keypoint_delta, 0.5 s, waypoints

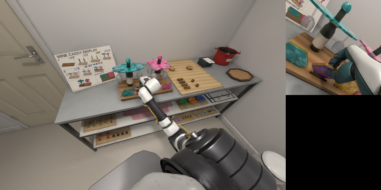R 9 508 546, -8 95 32, -25 -33 91, 3, tips 16 37 124, 25 54 126, 7 55 126, -10 43 56, -22 42 51. Base. Head -35 45. Camera 622, 2 74 67, 100 -3 0

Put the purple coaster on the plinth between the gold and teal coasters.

R500507494500497510503499502t502518493i497491496m499491496r500500500l500500500 B500500500
